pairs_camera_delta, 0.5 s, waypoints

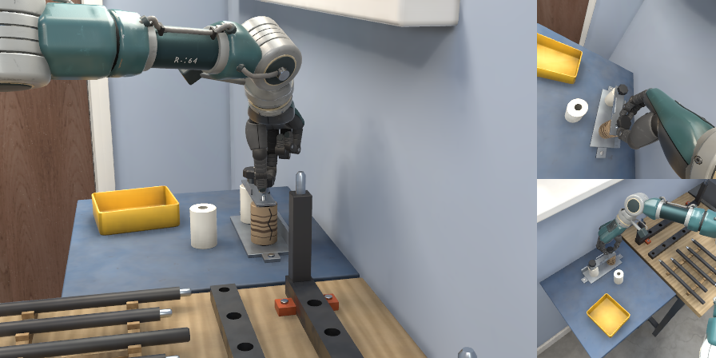R -7 -1 1009, 0 96 29, 11 -29 95, 20, tips 16 29 124, 24 64 125, 7 64 124, -10 42 56, -22 41 51. Base. Camera 1197, 0 -96 -29

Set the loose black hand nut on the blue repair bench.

position x=-3 y=-10 z=-5 rotation rx=+0.0 ry=+5.2 rz=+1.7 grip=-15 thumb thumb_x=+1 thumb_y=+27 thumb_z=-10 index index_x=-3 index_y=-12 index_z=-3 middle middle_x=-1 middle_y=-10 middle_z=-4 ring ring_x=+0 ring_y=+1 ring_z=+0 little little_x=+0 little_y=+0 little_z=+0 | base forward=+0 left=+0 turn_left=+0.0
